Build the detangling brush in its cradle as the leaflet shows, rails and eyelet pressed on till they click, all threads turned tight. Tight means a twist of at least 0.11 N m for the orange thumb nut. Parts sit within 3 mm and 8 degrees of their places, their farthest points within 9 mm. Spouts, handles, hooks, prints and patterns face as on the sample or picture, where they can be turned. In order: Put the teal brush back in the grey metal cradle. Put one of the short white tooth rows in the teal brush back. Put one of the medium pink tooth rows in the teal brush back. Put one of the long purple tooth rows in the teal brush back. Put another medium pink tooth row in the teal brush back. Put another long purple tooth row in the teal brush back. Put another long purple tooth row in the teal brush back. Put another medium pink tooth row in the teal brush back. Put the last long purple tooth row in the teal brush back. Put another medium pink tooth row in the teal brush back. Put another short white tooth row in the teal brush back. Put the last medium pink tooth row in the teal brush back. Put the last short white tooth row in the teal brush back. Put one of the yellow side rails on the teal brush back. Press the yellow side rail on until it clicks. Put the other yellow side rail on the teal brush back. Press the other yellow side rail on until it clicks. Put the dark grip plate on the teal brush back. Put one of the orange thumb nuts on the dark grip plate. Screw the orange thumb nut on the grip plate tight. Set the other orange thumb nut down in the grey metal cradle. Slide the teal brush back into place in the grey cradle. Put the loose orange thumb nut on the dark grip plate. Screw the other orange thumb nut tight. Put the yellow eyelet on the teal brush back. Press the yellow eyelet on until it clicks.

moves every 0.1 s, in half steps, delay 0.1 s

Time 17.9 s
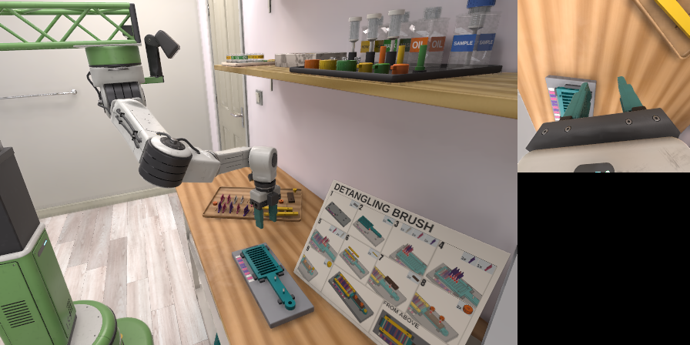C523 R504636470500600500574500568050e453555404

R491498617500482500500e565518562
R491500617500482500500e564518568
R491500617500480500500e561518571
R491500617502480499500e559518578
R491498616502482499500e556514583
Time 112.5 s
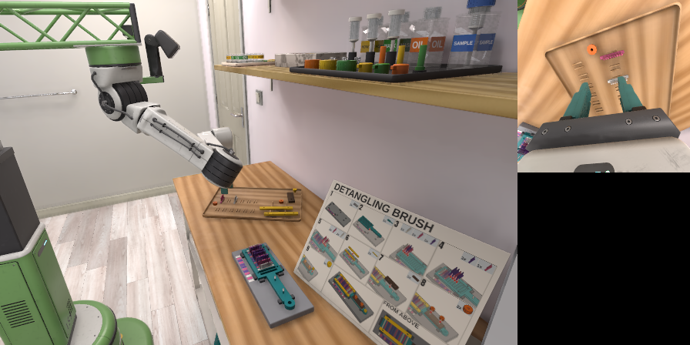C523 R462637534500600499523501597051e475578451

R481536527501492502500
R491530511
R497520503
R498510501
hold
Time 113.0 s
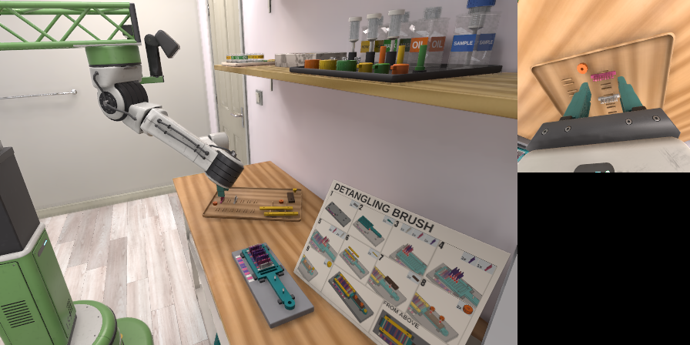C523 R458644539500600499518501598051e474581455

hold
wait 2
R502508499
R500518500
R500524500502502499500
R500522500
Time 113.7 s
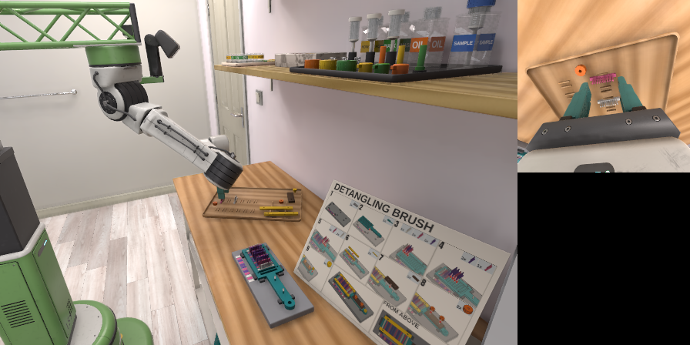C523 R458647539500600500519500598051e473583455

R500514500
hold
hold
R499498498500500500485
hold
R500500500
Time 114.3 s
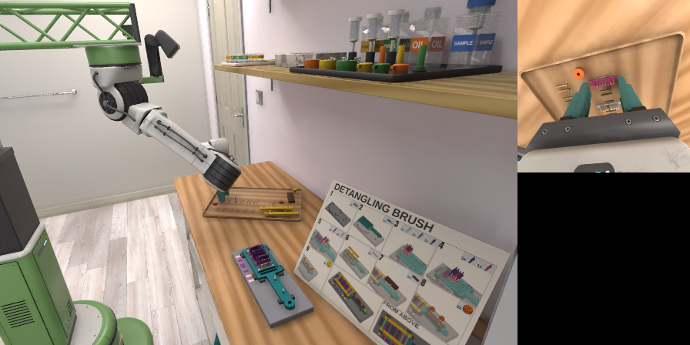C523 R459649539500600500519500598051e472584454

hold
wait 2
R500498500500500500494
hold
R500496500
R500486500
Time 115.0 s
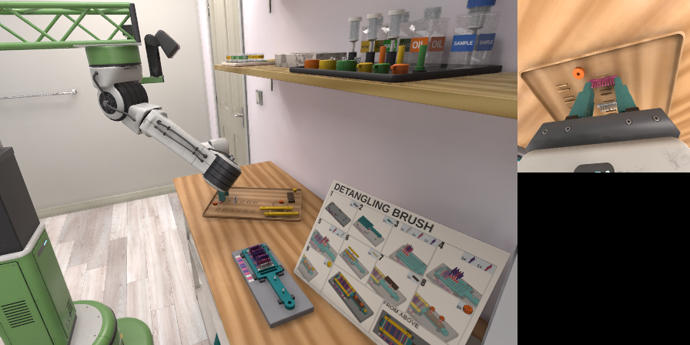C523 R459649539500600500519500598039e472583454

R501470498e511486501
R507450488500504500500e516474489
R517436474500506500500
R533440450500512500500
R547454427498518501500
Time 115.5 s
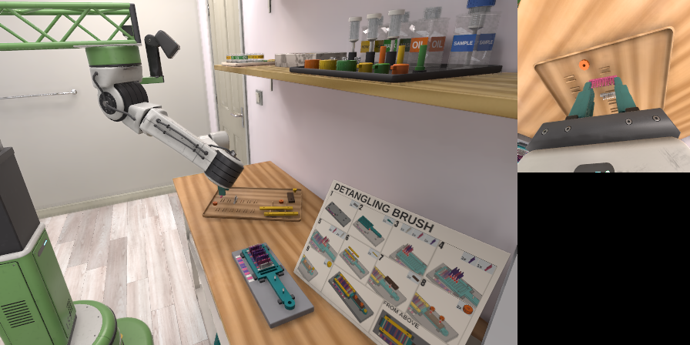C523 R461638535500600501522499597039e474577448

R553474411498524501500
R552490403500524500500e464472402
R549500400500524500500e456472403
R548500396498524501500e450474409
R544500397498524501500e443478415
